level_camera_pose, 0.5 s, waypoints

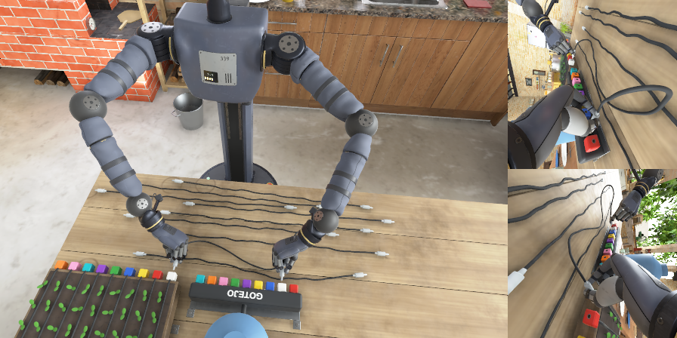R -244 944 359, -6 85 -53, 99 0 -12, 3, tips 15 33 124, 16 58 126, 6 44 68, -10 41 60, -21 41 54. L 97 943 328, -6 84 -53, 100 1 -10, 1, tips 14 -36 124, 16 -61 126, 7 -44 68, -10 -42 60, -21 -40 54. Base. Camera 990, 0 79 61, 100 -1 0
R439736340494585447599500488003t500500500i500500500m500500500r500500500l500500500 L524736332494584447600501490001t500500500i500500500m500500500r500500500l500500500 B500500500

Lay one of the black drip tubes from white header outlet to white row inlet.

R439736339494585447599500489000t500505498i501495499 L524736331494584446600501491000t501494499i500507498r499500500l500500499
